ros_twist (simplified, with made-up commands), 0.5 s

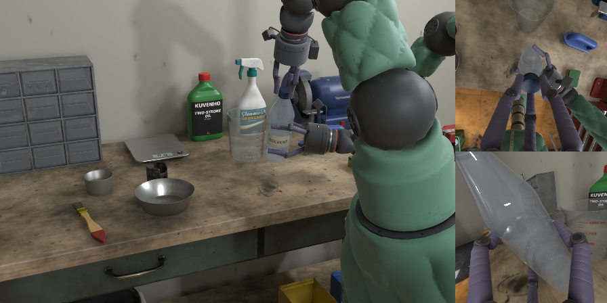R 632 61 133, 48 87 9, 81 -48 33, 84. L 588 49 264, 34 -8 -94, 59 -76 28, 31. Camera -502 641 568, 87 -34 -36, -37 -93 0

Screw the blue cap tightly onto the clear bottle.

right_twist: {linear: {x: 0.000, y: 0.000, z: 0.000}, angular: {x: 0.00, y: 0.00, z: 0.00}}
right_gripper: {position: 0.076}
left_twist: {linear: {x: -0.001, y: 0.000, z: 0.001}, angular: {x: 0.00, y: 0.00, z: 0.00}}
left_gripper: {position: 0.057}
